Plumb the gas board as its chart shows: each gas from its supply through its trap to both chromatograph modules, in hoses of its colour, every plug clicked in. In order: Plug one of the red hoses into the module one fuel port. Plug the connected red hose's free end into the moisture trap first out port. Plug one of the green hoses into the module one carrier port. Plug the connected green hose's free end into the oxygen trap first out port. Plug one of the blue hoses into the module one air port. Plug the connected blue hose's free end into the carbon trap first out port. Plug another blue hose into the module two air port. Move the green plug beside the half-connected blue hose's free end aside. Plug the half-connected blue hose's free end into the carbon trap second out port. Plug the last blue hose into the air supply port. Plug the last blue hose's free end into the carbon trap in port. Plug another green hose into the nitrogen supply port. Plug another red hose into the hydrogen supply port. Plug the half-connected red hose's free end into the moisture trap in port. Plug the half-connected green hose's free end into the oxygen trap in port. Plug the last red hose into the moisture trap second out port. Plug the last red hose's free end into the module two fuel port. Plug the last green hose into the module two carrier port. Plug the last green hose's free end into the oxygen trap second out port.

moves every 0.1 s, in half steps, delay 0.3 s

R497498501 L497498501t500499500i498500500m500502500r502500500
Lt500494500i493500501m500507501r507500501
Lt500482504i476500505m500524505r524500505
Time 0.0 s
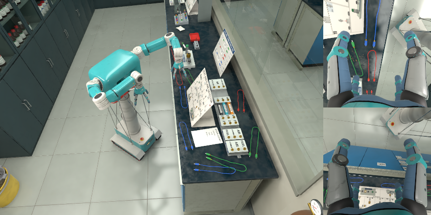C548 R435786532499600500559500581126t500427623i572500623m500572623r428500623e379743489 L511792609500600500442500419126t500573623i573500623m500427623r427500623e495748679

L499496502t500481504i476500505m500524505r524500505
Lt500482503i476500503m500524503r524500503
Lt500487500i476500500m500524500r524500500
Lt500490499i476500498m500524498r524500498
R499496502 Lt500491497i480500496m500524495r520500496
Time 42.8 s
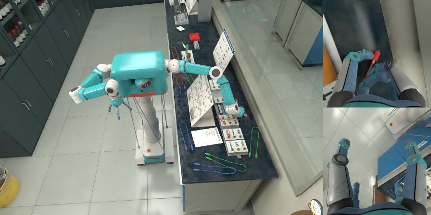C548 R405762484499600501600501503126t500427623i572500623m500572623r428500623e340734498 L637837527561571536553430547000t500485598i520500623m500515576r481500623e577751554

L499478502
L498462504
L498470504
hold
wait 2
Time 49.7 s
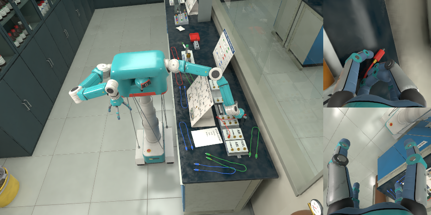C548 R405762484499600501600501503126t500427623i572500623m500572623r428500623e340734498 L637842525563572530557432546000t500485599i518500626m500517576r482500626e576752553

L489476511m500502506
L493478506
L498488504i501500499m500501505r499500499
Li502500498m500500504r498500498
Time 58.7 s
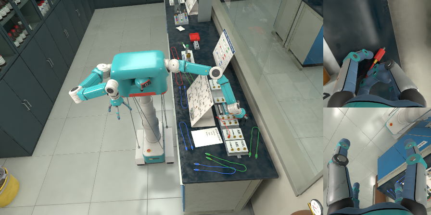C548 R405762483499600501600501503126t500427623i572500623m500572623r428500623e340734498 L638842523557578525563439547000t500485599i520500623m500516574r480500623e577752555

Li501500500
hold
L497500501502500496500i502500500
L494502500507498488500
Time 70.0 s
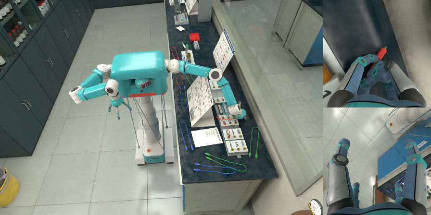C548 R405762484499600501600501503126t500427623i572500623m500572623r428500623e340734498 L638842523555578530569438537000t500485597i508500624m500515575r493500624e576753552

L500470500
L501464503
L499476502
L499490502
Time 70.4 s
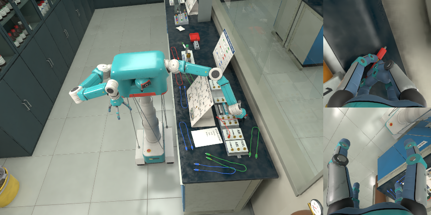C548 R405762483499600501600501503126t500427623i572500623m500572623r428500623e340734498 L638838523555578530569438537000t500484598i508500624m500516575r492500624e576751553

hold
hold
L499510502
L499522502
L500524500
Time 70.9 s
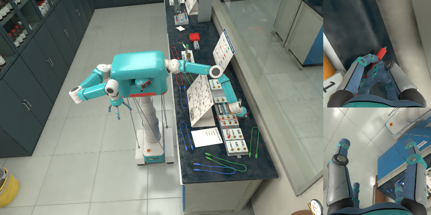C548 R405762483499600501600501503126t500427623i572500623m500572623r428500623e340734498 L638836523555578530569438537000t500484598i508500624m500516574r492500624e577749554

L500520500
L499512502
hold
hold
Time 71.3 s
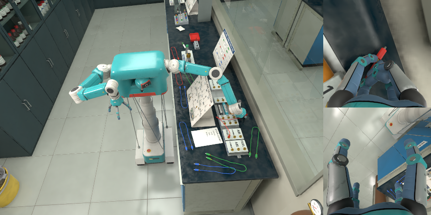C548 R405762483499600501600501503126t500427623i572500623m500572623r428500623e340734498 L638840523554578530569438537000t500484597i508500624m500515575r492500624e576753552

hold
Li510500500r490500500
hold
Li510500500r490500500
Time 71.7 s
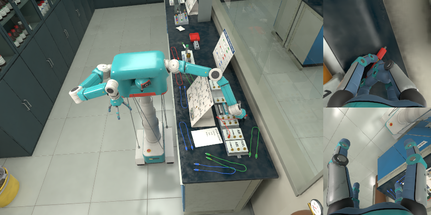C548 R405762484499600501600501503126t500427623i572500623m500572623r428500623e340734498 L638842523555578530569438537000t500484598i508500624m500516574r492500624e576753552

Li510500500r490500500
Li505500500r495500500
hold
hold
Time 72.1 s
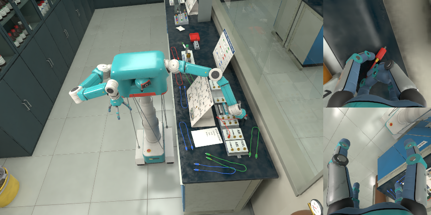C548 R405762484499600501600501503126t500427623i572500623m500572623r428500623e340734498 L638841523555578530569438537000t500484598i519500624m500516574r481500623e576753552

hold
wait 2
L497482501500502500500
L494466500500504500500
L491468501498504499500
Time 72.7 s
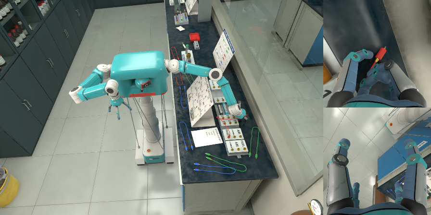C548 R405762484499600501600501503126t500427623i572500623m500572623r428500623e340734498 L638841523555578530569438537000t500484598i520500624m500516574r480500624e576753552

L489480500500504500500
L490490498
L493494497500502500500
hold
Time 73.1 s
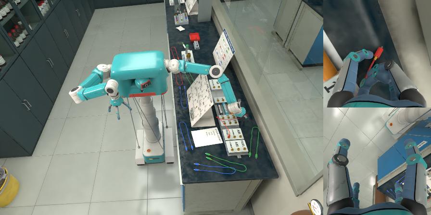C548 R405762484499600501600501503126t500427623i572500623m500572623r428500623e340734498 L636836523556578528570438535000t500484598i520500624m500516574r480500624e577748555

hold
hold
L499498502
L501498503
L507502503500496500500
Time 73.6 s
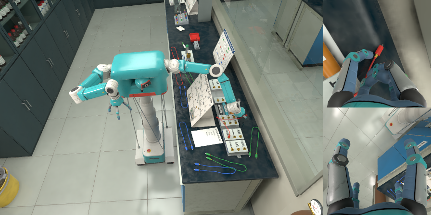C548 R405762484499600501600501503126t500427623i572500623m500572623r428500623e340734498 L635835522556578528570438535000t500484598i520500624m500516574r480500624e577747555

L514506504500494500500
L514512504500496500500
L511516505499496502500
L507518503500496500500
L504520502500496500500
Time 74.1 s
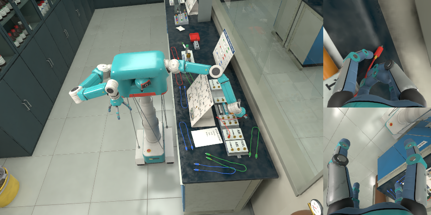C548 R405762484499600501600501503126t500427623i572500623m500572623r428500623e340734498 L637837522555578529569438537000t500484598i520500624m500516574r480500624e577750554

L502518501
L502514501
L499506502
hold
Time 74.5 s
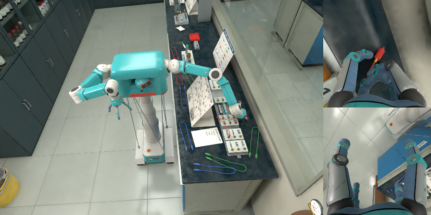C548 R405762484499600501600501503126t500427623i572500623m500572623r428500623e340734498 L638842523554578531568438539000t500484597i520500624m500516574r480500624e576754551

Li500500499r500500499
hold
hold
L497496501500502500500i501500500
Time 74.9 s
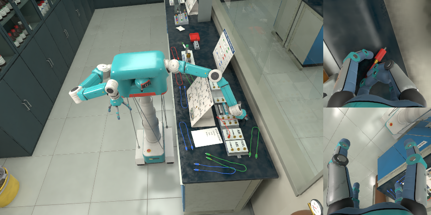C548 R405762484499600501600501503126t500427623i572500623m500572623r428500623e340734498 L638843523554578531568438539000t500484598i520500623m500516574r480500623e576755551

L495490502
Li501500501r500500501
Li500500501
hold
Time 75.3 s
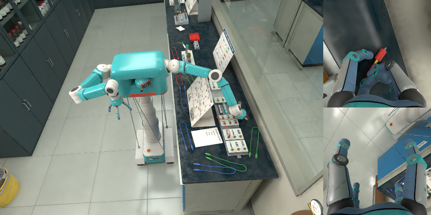C548 R405762484499600501600501503126t500427623i572500623m500572623r428500623e340734498 L638842523554578531569438538000t500484598i520500622m500516574r480500622e576754552

hold
hold
hold
hold
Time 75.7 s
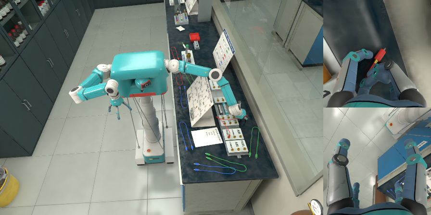C548 R405762484499600501600501503126t500427623i572500623m500572623r428500623e340734498 L638842523554578531568438538000t500484598i520500623m500516574r480500623e576754552

Li490500500r510500500
hold
Li490500500r510500500
Li492500499r508500499
Li494500499r506500499
Li491500498r509500498
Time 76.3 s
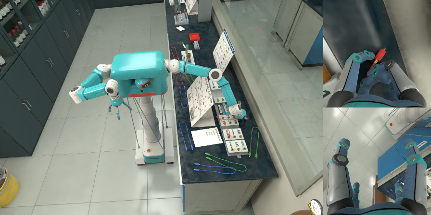C548 R405762484499600501600501503126t500427623i572500623m500572623r428500623e340734498 L638842523554578531568438538000t500484598i513500624m500516574r487500624e576754552

Li490500497r510500497
Li488500495r511500495
Li488500493r512500493
hold
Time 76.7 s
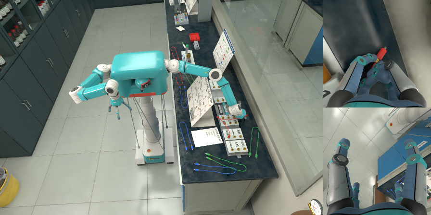C548 R405762484499600501600501503126t500427623i572500623m500572623r428500623e340734498 L638842523554578531568438538000t500484598i508500625m500516574r492500625e576754552

Li491500494r509500494
hold
L499496502
L499490502
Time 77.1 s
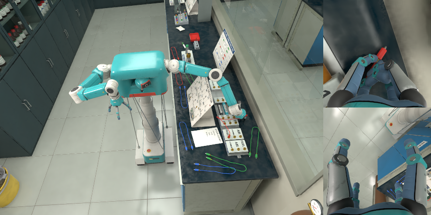C548 R405762484499600501600501503126t500427623i572500623m500572623r428500623e340734498 L638842523554578531568438538000t500484598i507500624m500516574r493500624e576754552

L500480500
L500470500
L499464502
L499476502
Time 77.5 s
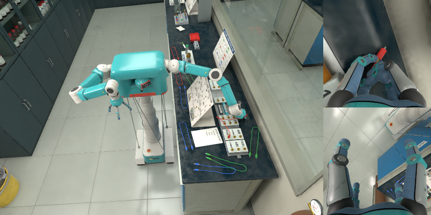C548 R405762484499600501600501503126t500427623i572500623m500572623r428500623e340734498 L638841523554578531568438538000t500484597i508500624m500516574r492500624e576752552

hold
L500498500
hold
L499494502
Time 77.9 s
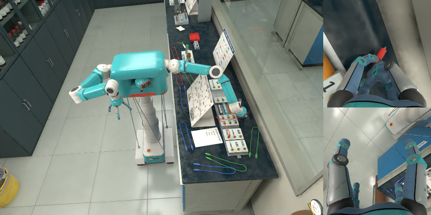C548 R405762484499600501600501503126t500427623i572500623m500572623r428500623e340734498 L638835523554578531568438538000t500484598i508500624m500516574r492500624e577749554

L499478502497500501500
L499464502494500504500
L498464499484496513500
L495470496472492525500
L489468489464488535500
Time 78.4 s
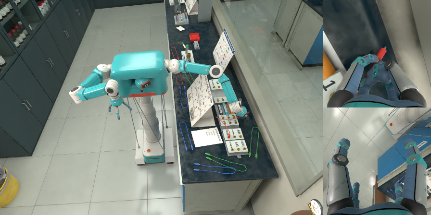C548 R405762483499600501600501503126t500427623i572500623m500572623r428500623e340734498 L638833523554579529569439539000t500484597i508500624m500516574r492500624e578746556

L481462479460484539500
L474456469457482540500
L473456467457480540500
L476464468459476541500
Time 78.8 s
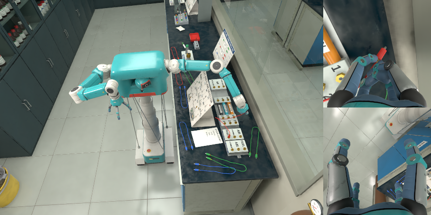C548 R405762484499600501600501503126t500427623i572500623m500572623r428500623e340734498 L635826520534593513575464555000t500484597i508500624m500515574r492500624e579740564

L480474474459474541500
L489486480460474539500
L499498487461474536500
L502506494462476534500
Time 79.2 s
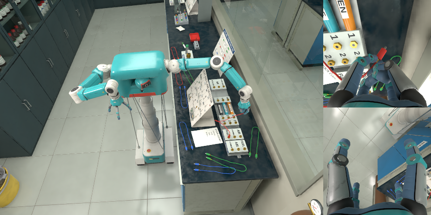C548 R405762484499600501600501503126t500427623i572500623m500572623r428500623e340734498 L629818513505599486569507572000t500484598i508500624m500516574r492500624e579738568

L499506502460476533500
L485492511462476529500
L466474518465480526500
L447456523472486521500
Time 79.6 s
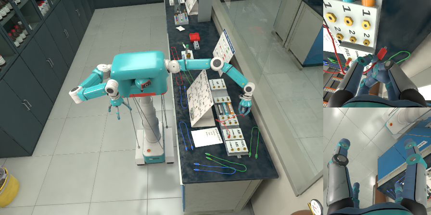C548 R405762483499600501600501503126t500427623i572500623m500572623r428500623e340734498 L628818510485589457548545575000t500484597i507500624m500516574r492500624e580744570

L437452526475490518500
L433464526478492517500
L435486525481494514500
L451518518488498508500
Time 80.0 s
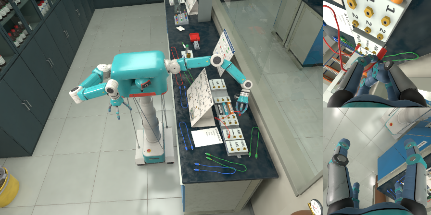C548 R405762484499600501600501503126t500427623i572500623m500572623r428500623e340734498 L619812513478572435529569566000t500484597i507500624m500515574r492500624e579732580

L469546513494500504500
L484552506
L495544502
L497522501
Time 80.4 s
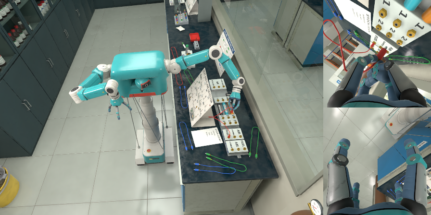C548 R405762484499600501600501503126t500427623i572500623m500572623r428500623e340734498 L607812517475562426521578559000t500484598i507500624m500516574r492500624e578728582

L499504502
hold
L500498500
hold
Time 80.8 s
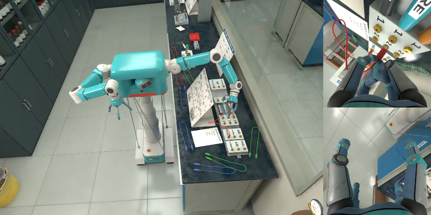C548 R405762484499600501600501503126t500427623i572500623m500572623r428500623e340734498 L606820517474562426521579558000t500484597i508500624m500516574r492500624e579732581

hold
hold
hold
L500498500
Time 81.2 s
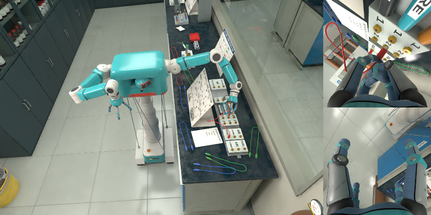C548 R405762484499600501600501503126t500427623i572500623m500572623r428500623e340734498 L606820517474562426521579558000t500484597i508500624m500515574r492500624e579733581

hold
hold
hold
hold
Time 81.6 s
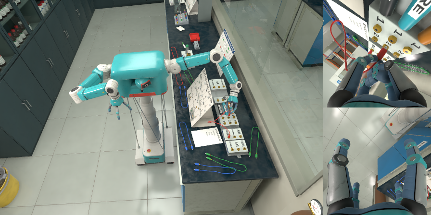C548 R405762484499600501600501503126t500427623i572500623m500572623r428500623e340734498 L606821517474562426521579558000t500484598i508500624m500516574r492500624e579733581

hold
hold
L500502504
L501508507
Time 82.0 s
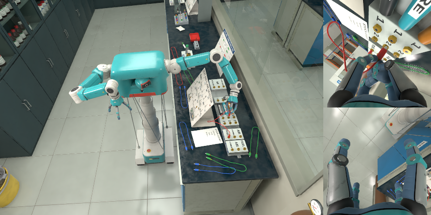C548 R405762484499600501600501503126t500427623i572500623m500572623r428500623e340734498 L606821517474562426521579558000t500484597i508500624m500516574r492500624e579733581

L501512507
L501512503
hold
L499500502
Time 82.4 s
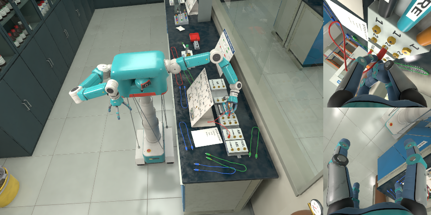C548 R405762484499600501600501503126t500427623i572500623m500572623r428500623e340734498 L606822518474562426521579558000t500484597i508500624m500516574r492500624e579734581

hold
hold
hold
hold
